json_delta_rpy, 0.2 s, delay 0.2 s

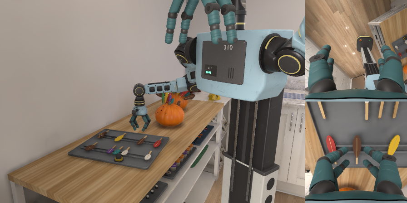R 162 -531 106, 0 1 -100, 62 -78 -1, 34, tips 19 -25 131, 19 25 131, -19 25 131, -19 -25 131. L 449 239 594, 0 0 -100, 0 -100 0, 112, tips 19 66 131, 19 -66 131, -19 -66 131, -19 66 131. Base. Camera 762 583 587, -51 -82 -25, -85 53 -1

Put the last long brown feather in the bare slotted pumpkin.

{"right": {"position": {"x": -0.8, "y": 0.4, "z": -1.0}}}
